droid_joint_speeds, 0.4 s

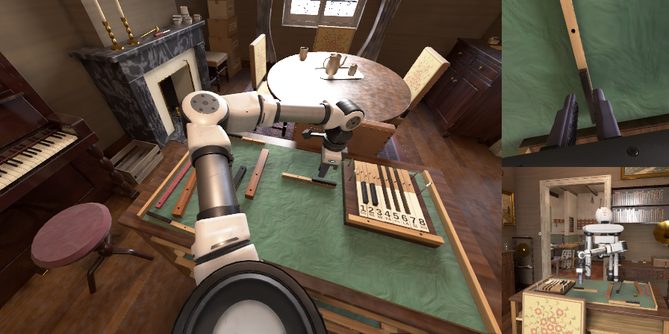R joints -20 106 96 103 75 80 -153, 670 -260 87, 0 0 -100, 96 -30 0, 19. Torso joints 622. Base. Head -1 47. Camera 249 -1 573, 68 -1 -74, -2 -100 0

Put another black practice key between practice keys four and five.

[0.02, -0.06, 0.08, 0.01, 0.07, -0.06, -0.02, 0.83, 0.000, 0.000, 0.000, 0.000, 0.00, 0.00]
